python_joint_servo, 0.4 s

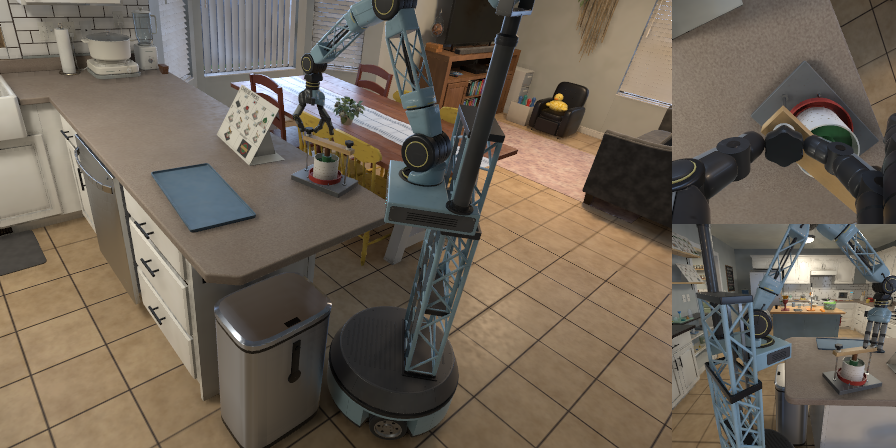R joints 33 22 -5 110 2 47 125, 538 -364 238, 1 -1 -100, -96 -27 0, 37, tips 0 -31 175, 30 103 173, 0 29 178, -30 95 175. Torso joints 629. Base. Camera 248 1515 923, 6 -85 -52, -99 -13 10
arm.servo_j([0.584, 0.389, -0.079, 1.925, 0.035, 0.819, 2.184])
arm.gripper.move(0.037)
arm.move_thumb(0.000, -0.031, 0.175)
arm.move_index(0.030, 0.103, 0.173)
arm.move_middle(0.000, 0.029, 0.178)
arm.move_ring(-0.030, 0.095, 0.175)
torso.move(0.629)
base.move(0.000, 0.000, 0.000)

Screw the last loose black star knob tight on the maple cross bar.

arm.servo_j([0.722, 0.389, 0.088, 1.925, -0.044, 0.818, 1.532])
arm.gripper.move(0.047)
arm.move_thumb(0.000, -0.036, 0.176)
arm.move_index(0.030, 0.118, 0.163)
arm.move_middle(0.000, 0.035, 0.178)
arm.move_ring(-0.030, 0.121, 0.161)
